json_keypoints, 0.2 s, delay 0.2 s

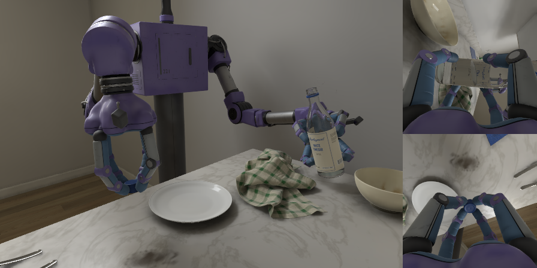R 696 -458 1015, 10 2 -99, -89 -44 -10, 25, tips 0 -22 178, 23 -1 177, -1 22 177, -22 0 178. L 812 45 1020, 61 -78 -13, 46 21 86, 86, tips 0 54 177, 52 3 178, -3 -52 177, -53 -6 178. Camera 1179 -618 1247, -79 55 -26, 57 82 -2
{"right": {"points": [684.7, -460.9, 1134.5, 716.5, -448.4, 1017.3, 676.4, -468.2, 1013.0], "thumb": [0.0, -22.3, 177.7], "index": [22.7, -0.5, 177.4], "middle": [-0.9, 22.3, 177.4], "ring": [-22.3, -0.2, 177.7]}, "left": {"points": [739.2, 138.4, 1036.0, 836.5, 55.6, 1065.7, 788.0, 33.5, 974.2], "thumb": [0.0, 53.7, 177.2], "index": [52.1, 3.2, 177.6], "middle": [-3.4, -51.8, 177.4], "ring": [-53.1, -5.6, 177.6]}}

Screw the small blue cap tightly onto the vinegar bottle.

{"right": {"points": [707.1, -374.5, 1166.9, 737.6, -359.5, 1050.9, 713.0, -376.2, 1046.2], "thumb": [0.0, -9.7, 171.1], "index": [4.2, -0.3, 167.1], "middle": [0.1, 3.8, 167.1], "ring": [-2.9, -0.3, 166.3]}, "left": {"points": [740.0, 140.0, 1038.1, 833.7, 54.6, 1058.2, 795.2, 41.8, 976.7], "thumb": [-2.0, 33.7, 171.2], "index": [24.0, -17.9, 165.6], "middle": [18.3, -22.8, 165.4], "ring": [-23.2, 17.7, 165.6]}}
